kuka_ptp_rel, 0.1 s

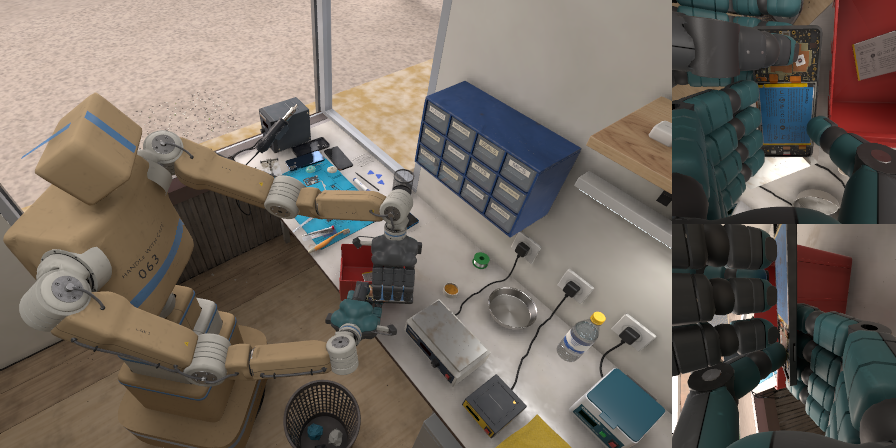R joints 48 2 56 70 -77 98, 662 103 142, 9 92 -39, 8 -39 -92, 0, tips 0 -10 177, 43 14 184, 14 14 184, -14 14 184, -43 14 184. L joints 71 13 42 -151 100 107, 739 128 180, 8 -24 -97, -6 97 -25, 49, tips 0 39 180, 43 -36 184, 14 -36 184, -14 -36 184, -43 -36 184. Torso joints 423. Camera 715 -584 1213, -13 66 -74, 98 19 -1

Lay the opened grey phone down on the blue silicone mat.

L: PTP_REL {A1 -0.05, A2 -0.11, A3 -0.24, A4 -0.09, A5 -0.29, A6 -0.07}
L: GRIP(49.0)
